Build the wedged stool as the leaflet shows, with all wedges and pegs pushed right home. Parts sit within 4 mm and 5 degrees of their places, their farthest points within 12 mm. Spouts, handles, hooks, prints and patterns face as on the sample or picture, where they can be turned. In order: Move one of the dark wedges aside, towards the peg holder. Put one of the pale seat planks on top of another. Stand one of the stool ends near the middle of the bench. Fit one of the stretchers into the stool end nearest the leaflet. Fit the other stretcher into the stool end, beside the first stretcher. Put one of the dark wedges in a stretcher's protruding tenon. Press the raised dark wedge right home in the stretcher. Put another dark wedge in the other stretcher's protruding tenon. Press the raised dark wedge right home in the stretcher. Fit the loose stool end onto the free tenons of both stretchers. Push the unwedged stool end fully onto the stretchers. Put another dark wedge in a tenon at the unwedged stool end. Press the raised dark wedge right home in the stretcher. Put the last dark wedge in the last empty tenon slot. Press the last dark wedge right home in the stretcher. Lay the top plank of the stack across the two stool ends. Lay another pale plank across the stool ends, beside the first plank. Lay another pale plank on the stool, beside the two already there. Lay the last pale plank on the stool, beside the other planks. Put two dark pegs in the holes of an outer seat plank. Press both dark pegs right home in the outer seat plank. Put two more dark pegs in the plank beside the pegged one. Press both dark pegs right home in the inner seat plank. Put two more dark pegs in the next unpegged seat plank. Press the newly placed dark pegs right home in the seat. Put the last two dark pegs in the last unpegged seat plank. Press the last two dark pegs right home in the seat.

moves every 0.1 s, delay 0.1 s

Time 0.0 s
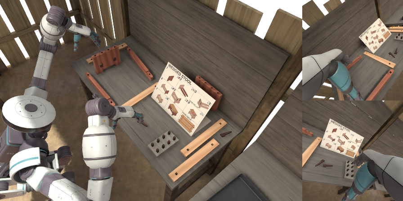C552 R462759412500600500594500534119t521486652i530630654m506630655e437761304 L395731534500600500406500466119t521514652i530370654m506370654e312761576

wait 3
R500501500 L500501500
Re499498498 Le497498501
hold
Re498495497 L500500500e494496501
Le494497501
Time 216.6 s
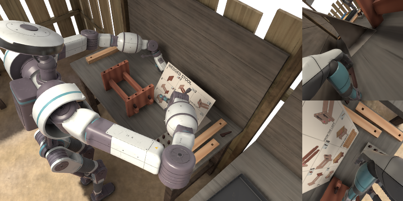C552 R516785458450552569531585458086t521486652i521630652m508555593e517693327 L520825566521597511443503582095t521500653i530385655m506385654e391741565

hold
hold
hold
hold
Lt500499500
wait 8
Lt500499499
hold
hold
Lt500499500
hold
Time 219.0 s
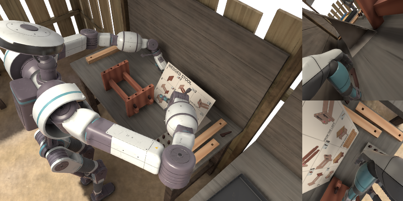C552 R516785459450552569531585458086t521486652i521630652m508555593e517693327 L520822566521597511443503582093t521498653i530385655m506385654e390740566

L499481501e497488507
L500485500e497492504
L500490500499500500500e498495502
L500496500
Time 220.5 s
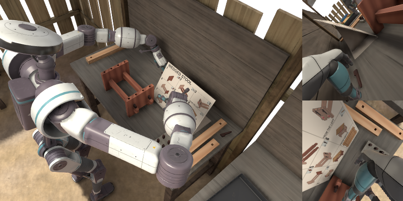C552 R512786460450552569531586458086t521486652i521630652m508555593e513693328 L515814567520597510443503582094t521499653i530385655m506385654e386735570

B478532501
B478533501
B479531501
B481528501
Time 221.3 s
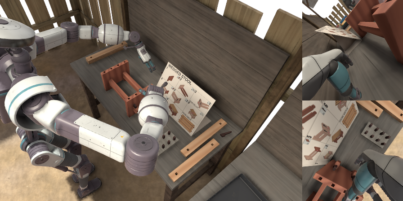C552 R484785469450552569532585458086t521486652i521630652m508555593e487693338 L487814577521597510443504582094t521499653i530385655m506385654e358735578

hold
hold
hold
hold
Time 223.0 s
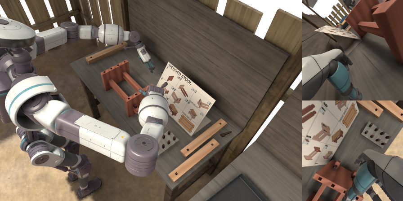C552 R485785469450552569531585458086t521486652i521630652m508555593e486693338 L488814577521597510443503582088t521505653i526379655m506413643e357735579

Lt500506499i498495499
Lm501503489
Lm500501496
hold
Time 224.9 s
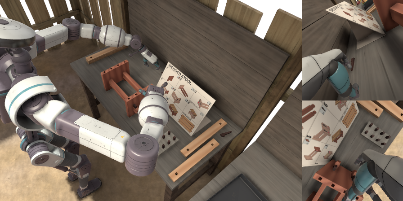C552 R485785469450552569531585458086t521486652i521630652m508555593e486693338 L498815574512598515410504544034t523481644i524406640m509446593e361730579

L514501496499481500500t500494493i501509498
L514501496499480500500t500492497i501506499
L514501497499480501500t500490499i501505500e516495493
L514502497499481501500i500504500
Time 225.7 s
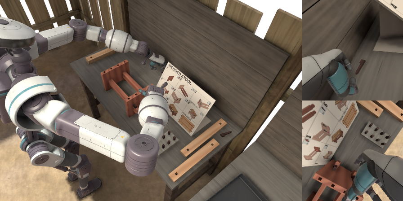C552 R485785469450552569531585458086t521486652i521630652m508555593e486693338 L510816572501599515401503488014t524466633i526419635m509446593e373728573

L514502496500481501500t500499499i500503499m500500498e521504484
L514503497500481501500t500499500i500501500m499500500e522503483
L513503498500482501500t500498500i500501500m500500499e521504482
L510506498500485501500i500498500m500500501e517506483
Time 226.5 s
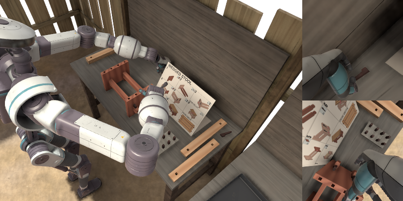C552 R485785469450552569531585458086t521486652i521630652m508555593e486693338 L518820570493599511414500449012t524464633i526419635m508446593e388732561

hold
hold
hold
hold
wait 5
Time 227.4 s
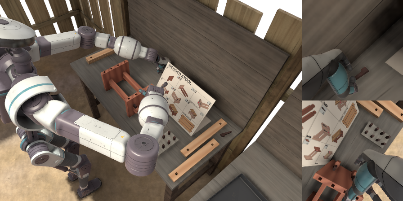C552 R485785469450552569531585458086t521486652i521630652m508555593e486693338 L518821570493599511414500448012t524464633i526419635m508446593e388732560

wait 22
L500503500
L500507500
L500512499
L501515499
L501517500
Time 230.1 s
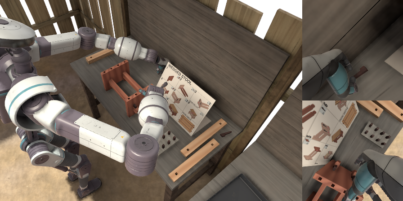C552 R485785469450552569531585458086t521486652i521630652m508555593e486693338 L518823570493599511414500448012t524464633i526419635m508446593e389734559

L500517500
L500513500
L500508499
L500503500
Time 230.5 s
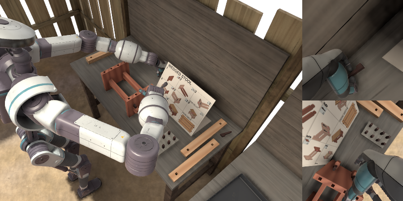C552 R485785469450552569531585458086t521486652i521630652m508555593e486693338 L518830570493599511414500448011t524464633i526419635m508446593e390738556

hold
L500503500500500501500
Lt500499500i500501501
Lt500495500i500504501
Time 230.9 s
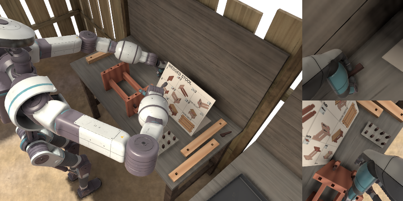C552 R485785469450552569531585458086t521486652i521630652m508555593e486693338 L519831570494599511414500448011t524464633i526420634m508446593e390738556

hold
Li500504501
Lt500498500i500504501
Li500504501
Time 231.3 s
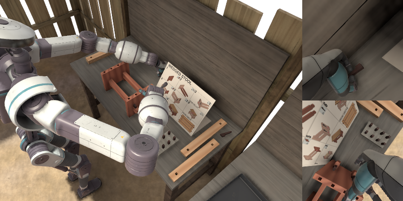C552 R485785469450552569531585458086t521486652i521630652m508555593e486693338 L519830570493599511414500448005t524460633i526423634m508446593e390738555

Lt500498500i500504501
Lt500497500i500504501
Lt500496500i500504501
Lt500501500i500500501
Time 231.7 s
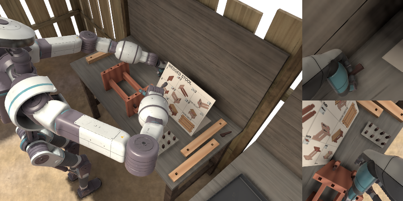C552 R485785469450552569531585458086t521486652i521630652m508555593e486693338 L519830569493599511414500448001t524458633i527428635m508446593e390738555

Lt500499498i500501499m500500499
Lt501496497i501504498m500501496
Lt501494497i501505498
Lm500500496
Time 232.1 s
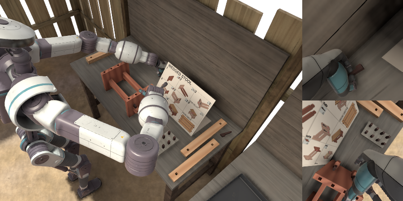C552 R485785469450552569531585458086t521486652i521630652m508555593e486693338 L519831569493599511414500448000t524457632i527429634m508446591e390738555

Lt501494499i501505499m500500496
L499502500m500500496
Lm500500496
Li501506498m500500496
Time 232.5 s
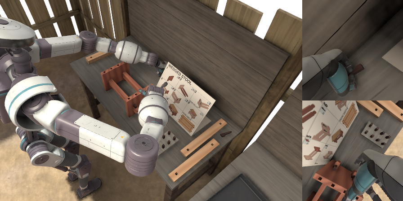C552 R485785469450552569531585458086t521486652i521630652m508555593e486693338 L519830569493599511414500448000t524456633i528429634m508446586e390738556

hold
Lm500500497
hold
Lm500499498
hold
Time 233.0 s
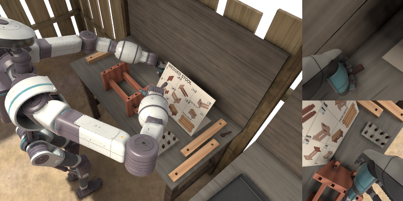C552 R485785469450552569531585458086t521486652i521630652m508555593e486693338 L519830569493599511414500448000t524456633i528429635m508446580e390738556

R501499501t500503501i500490502 L499502500m500498499
R501495504499498499500t500506501i500486502 L499499500
R502489508497495497500t500509501i500486501 L498494499500500500500
R503481514496492496500t500510500i500489500 L496485497499499498500e492491512
R503475519494489495500t500510500i500490500 L492477493498498495500e484488520
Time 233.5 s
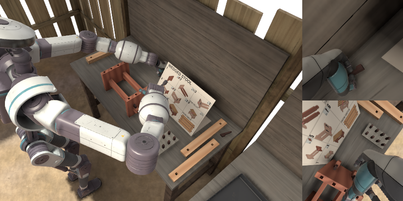C552 R486783470449554566534584458072t521493653i522616654m508555593e487691340 L518830569493599511414500448000t524456633i528430635m508444579e390738556

R503469522493487493500t500510500i500490500 L485470487496497493500
R503466525492485492500t500510500i500489500 L478466482495495490500
R503464526492484492500t500511500i500489500e511472541 L475461478494493488500
R504464526492485492500t500511500i500489500 L472461475493493486500
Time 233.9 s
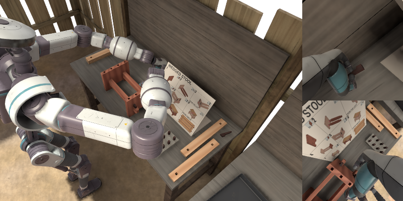C552 R487771479443565551550576458052t521506653i522602654m508555593e492684353 L513817564503600507418507444000t524456633i528430635m508444579e379734567

R504464526492485492500t500511500i501490500 L471461474492493486500
R503466526491485492500t500511500i501490500 L470463473492493486500e461505519
R503464527492484492500t500510500i501490500 L472461473493493486500e465504516
R504464526492484492500t500510500i500496500 L472461472493492486500e468506512
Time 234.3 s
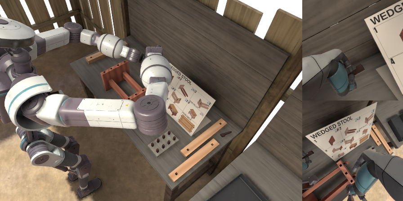C552 R488756489443577529567564463032t521520653i522589654m508555593e495672371 L502800552524597499427517434000t524456633i528430635m508444579e361735577

R503466525492485492500t500510500i500497500 L473463470492492486500e472510507
R502467525492486492500t500501500i500497500 L476464469492493485500e477513503
R501472523493487493500t502515496i503481495m500500497 L479467466493493485500e483516499
R499481519494489494500t500501500i500499500m501500500 L481470463493492485500e491519495
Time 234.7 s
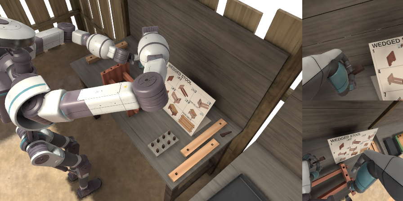C552 R490741499448585507581552473018t521530653i523583655m508555593e494661389 L491783540545589493439525424000t524456633i528430635m508444579e349738580

R498490513496491496500t500500501i500503501m500500501 L485470461492492484500e497521491
R497498507497494497500t501514497i502490497m500500499 L486471459492492484500e502524488
R497504502t499499501i499504501m500500501 L487471458493492485500e507526484
R497505500t499497501m500500501 L487473459493492485500e511525482
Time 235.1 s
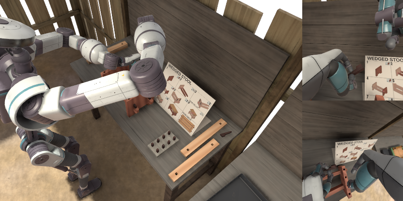C552 R489736505454588495587545481007t522537652i524575653m509555592e493656399 L484769524565575490455528415000t524456633i528430635m508444579e346747577

Rm500500501 L489476464494493486500e512523482
L491482471495494489500e512520483
L494487480496496492500e510514487
L497492488498498495500
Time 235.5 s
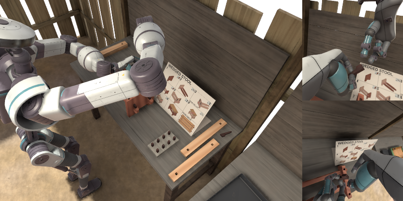C552 R488737504454589494588544481013t521534653i523582655m509555593e493657399 L480758509579560492469528409000t524456633i528430635m508444579e351756570

L499499495499499498500
hold
hold
L500500500
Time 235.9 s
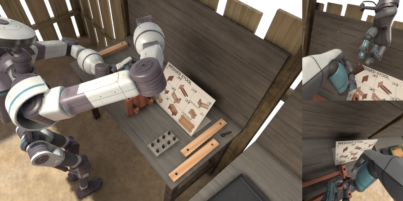C552 R489737505454589494588544481014t521534653i523582655m509555593e493657399 L479756506582556492473527408000t524456633i528430635m508444579e352759568

R500501499501501500500
R499503498501502501500
R497505497502504501500
R495509496503507501500
R494511496504508501500
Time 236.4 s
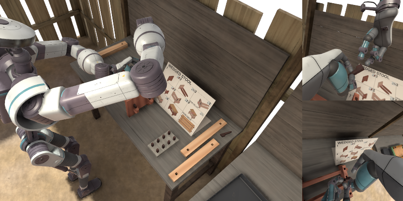C552 R488738504453588497587545479014t521534653i523582655m509555593e493657398 L479756506582556492473527408000t524456633i528430635m508444579e352759568

R493512497503506501500
R493511498502504501500e501503496
R495508500
R497505501
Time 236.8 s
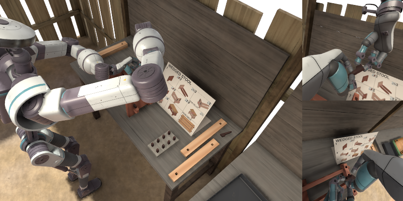C552 R485743503452588506584547473014t521534653i523582655m509555593e494660395 L479756506582556492473527408000t524456633i528430635m508444579e352759568

hold
hold
Rt500502500i500499500
Rt500506500i500495500
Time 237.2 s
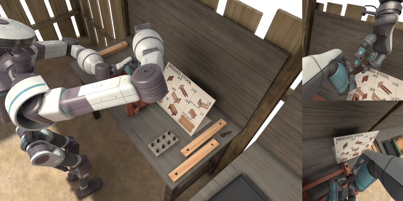C552 R484744503452588506584548473014t521534653i523582655m509555593e494660395 L479756506582556492473527408000t524456633i528430635m508444579e352759568

hold
Rt500505500i501494500
Rt500505500i501495500
Rt500504500i501495500
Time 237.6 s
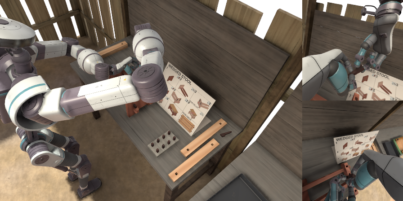C552 R484744503452588506584548473004t521541653i524576655m509555593e494660395 L479756506582556492473527408000t524456633i528430635m508444579e352759568

Rt500505500i500495500
Rt500502500
Rt501507498i501493498m500500499 Lt502495498i500506497
Rt502515495i503485494m500499496
